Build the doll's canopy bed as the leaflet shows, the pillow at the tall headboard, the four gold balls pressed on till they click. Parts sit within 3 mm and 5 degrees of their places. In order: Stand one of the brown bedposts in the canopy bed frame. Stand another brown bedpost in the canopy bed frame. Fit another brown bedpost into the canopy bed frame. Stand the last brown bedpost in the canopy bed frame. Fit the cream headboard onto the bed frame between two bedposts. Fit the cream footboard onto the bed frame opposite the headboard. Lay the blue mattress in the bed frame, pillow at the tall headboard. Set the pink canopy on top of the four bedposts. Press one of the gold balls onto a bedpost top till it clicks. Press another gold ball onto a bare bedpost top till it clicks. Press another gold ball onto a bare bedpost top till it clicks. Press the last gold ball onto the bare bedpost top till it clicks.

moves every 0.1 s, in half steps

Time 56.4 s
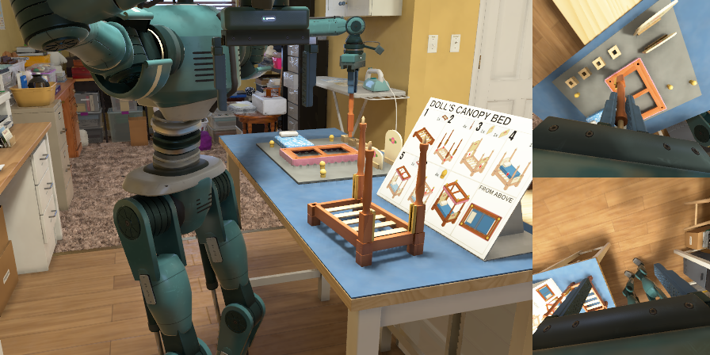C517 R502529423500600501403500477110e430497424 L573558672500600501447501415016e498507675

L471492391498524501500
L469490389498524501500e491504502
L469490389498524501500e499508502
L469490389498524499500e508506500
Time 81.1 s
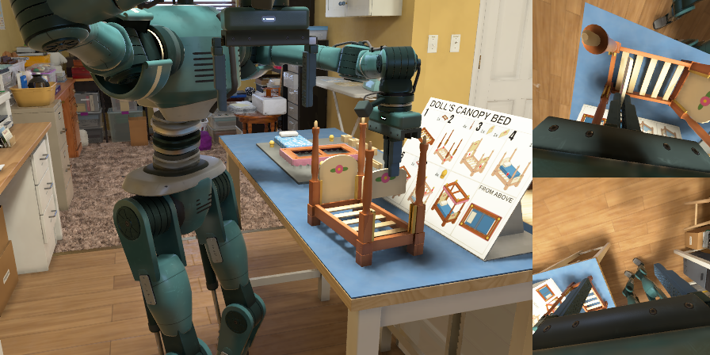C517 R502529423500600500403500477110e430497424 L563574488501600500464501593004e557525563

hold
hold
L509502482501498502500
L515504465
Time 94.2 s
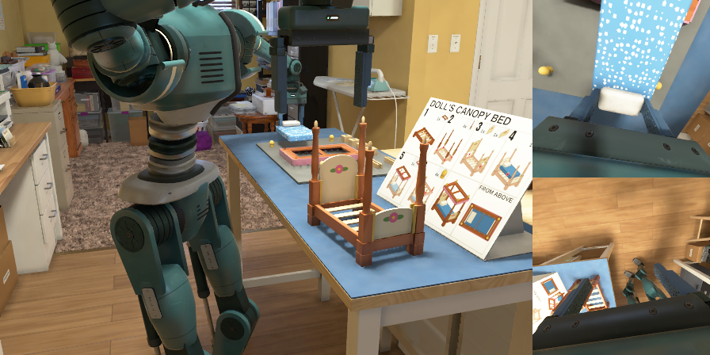C517 R521529419500600501407500463110e450497410 L524593714501600501403501474071e474507667

L522454402498498499500
L520456402
L520456400498498499500
L522456400
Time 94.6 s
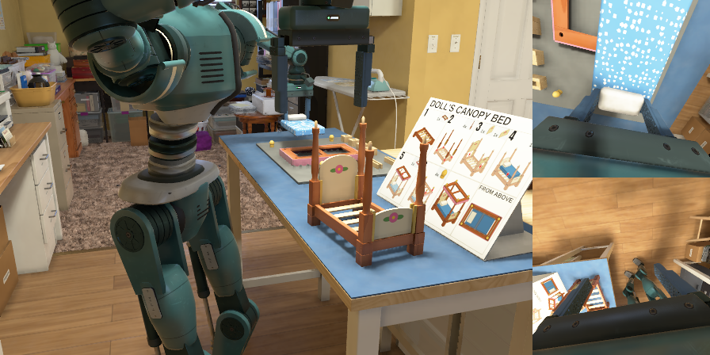C517 R521529419500600500407500463110e450497410 L528584694501600501404501473071e466496664

L522456400498498499500
L522456400
L522456400498498499500
L522456402498498501500
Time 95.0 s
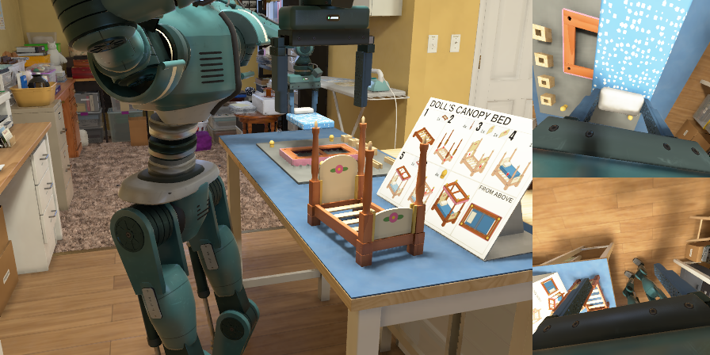C517 R521529419500600500407500463110e450497410 L533574673501600502404501472071e464489662

L520456402498496501500
L522456400e509492498
L522456402
L522456402
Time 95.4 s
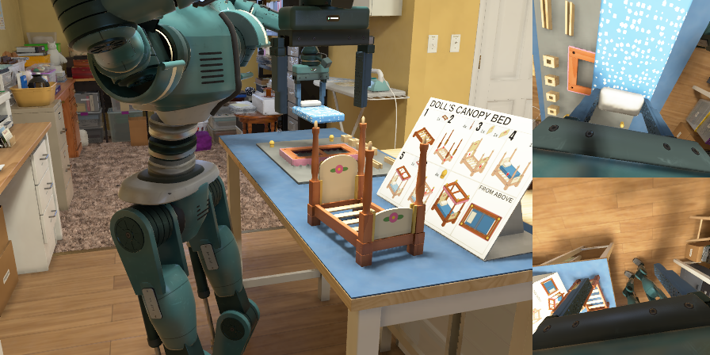C517 R521529419500600501407500463110e450497410 L537565652500600501404500471071e466486661

L522456402498498499500
L522456400
L522456402498498499500
L522456402498498499500
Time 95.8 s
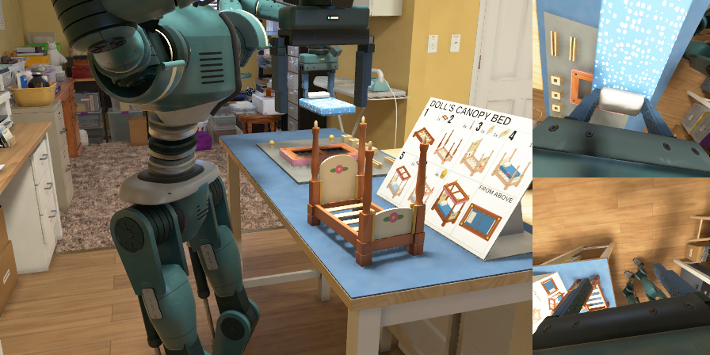C517 R521529419500600500407500463110e450497410 L541555631500600501405501469071e474485662

L522456402
L522456402498498499500
L523460407
L520472425
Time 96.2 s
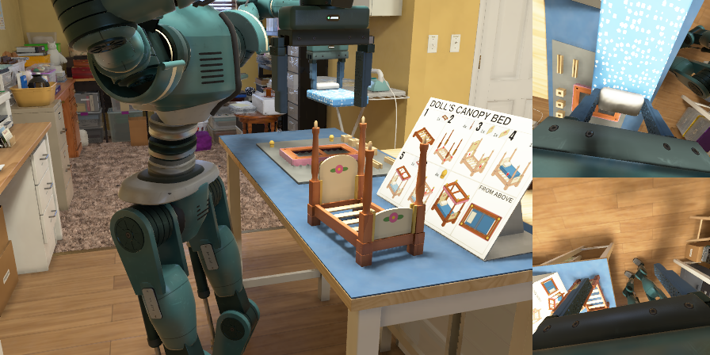C517 R521529419500600500407500463110e450497410 L545546610500600501405501468071e492490664

L516484448
L513490460e569556496
L512492462500498500500e579580492
L512492462e594620479
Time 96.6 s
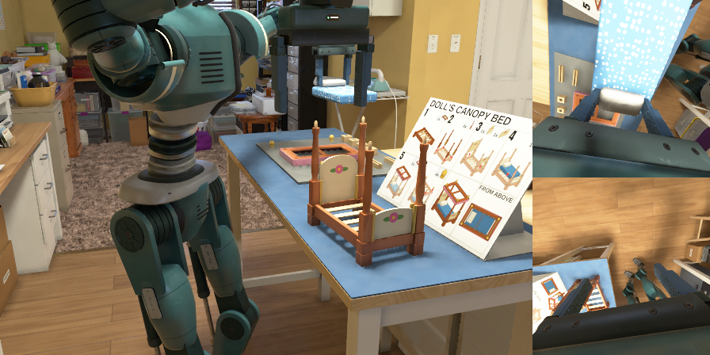C517 R521529419500600500407500463110e450497410 L547543600500600501405501468071e509503662

Re499498502 L512496462e590612466
L514498462e571564465
L516494457e565532463
L516494455e557514463
